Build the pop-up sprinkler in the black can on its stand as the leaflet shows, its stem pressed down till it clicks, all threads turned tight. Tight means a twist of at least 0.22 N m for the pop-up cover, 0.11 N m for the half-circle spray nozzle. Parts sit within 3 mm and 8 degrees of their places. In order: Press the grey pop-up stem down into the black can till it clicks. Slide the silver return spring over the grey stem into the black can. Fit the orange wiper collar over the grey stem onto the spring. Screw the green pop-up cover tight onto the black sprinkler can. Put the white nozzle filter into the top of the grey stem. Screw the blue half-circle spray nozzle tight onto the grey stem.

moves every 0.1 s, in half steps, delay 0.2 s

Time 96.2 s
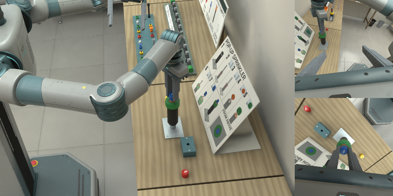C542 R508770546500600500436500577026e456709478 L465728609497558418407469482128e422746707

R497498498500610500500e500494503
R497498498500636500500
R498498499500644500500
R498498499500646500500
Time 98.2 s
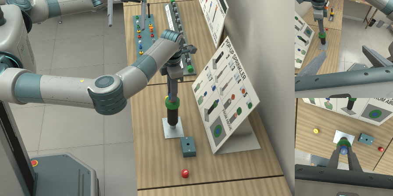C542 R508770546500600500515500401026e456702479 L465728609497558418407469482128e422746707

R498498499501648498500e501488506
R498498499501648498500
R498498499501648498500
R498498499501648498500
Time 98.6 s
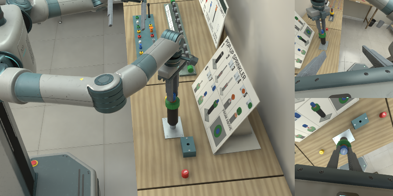C542 R508770546500600500437500423026e456701479 L465727609497558418407469482128e422746707

R498498499500624500500
R498498499500580500500
R497498500500540500500
hold
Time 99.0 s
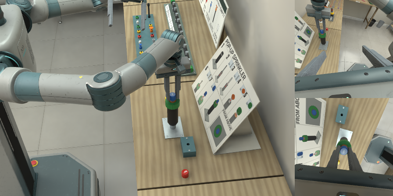C542 R508770546500600500401500487026e455698479 L465728609497558418407469482128e422746707

hold
hold
R497498500500502500514
hold
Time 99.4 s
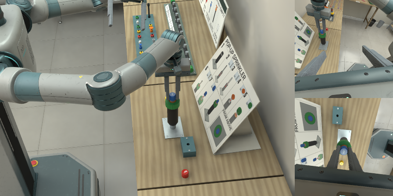C542 R508770546500600500400500497026e455698479 L465728609497558419407469482128e422746707

hold
hold
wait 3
R498476499500500500518
R496452499500500500536
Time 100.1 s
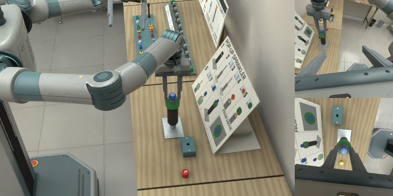C542 R508770546500600500400500498040e455698479 L465728609497558418407469481128e422746707

R482424497
R462412494501500498520e482450487
R434416488
R413426482
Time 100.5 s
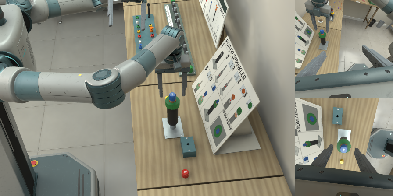C542 R508764546500600500400500498076e455695479 L465728609497558418407469482128e422746707

R413448482
R429466484
R456482492
R478492496
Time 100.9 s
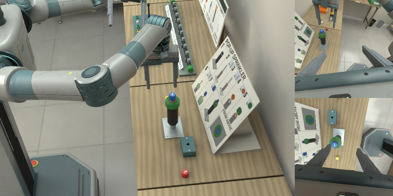C542 R497752544501600500400501498090e449687472 L465727609497558418407469482128e422746707

hold
R496498499499500502500
hold
hold
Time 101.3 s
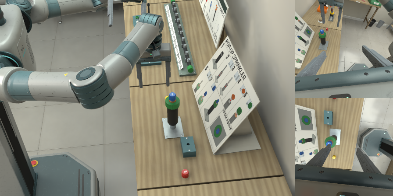C542 R491750543500600500400500498090e447686469 L465728609497558418407469482128e422746707

hold
hold
hold
hold
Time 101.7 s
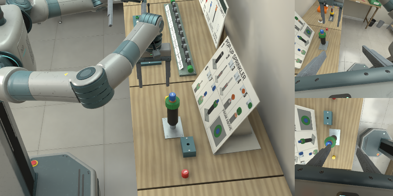C542 R491750543500600500400500498090e447686469 L465727609497558418407469482128e422746707

hold
hold
hold
hold
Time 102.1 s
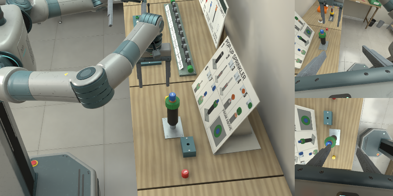C542 R491750543500600500400500498090e447686469 L465728609497558418407469482128e422746707

hold
